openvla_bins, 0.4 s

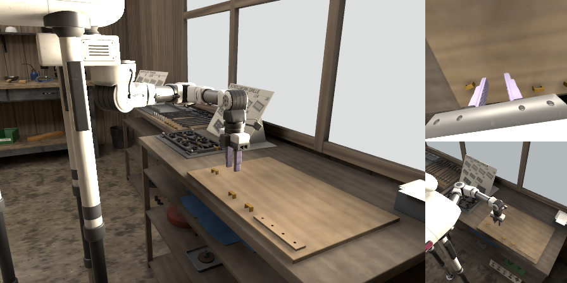R 69 82 1035, -1 96 28, 52 25 -82, 36. Base. Camera 434, 1 -96 -28

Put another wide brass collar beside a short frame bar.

140 150 57 129 126 128 83 128 128 128
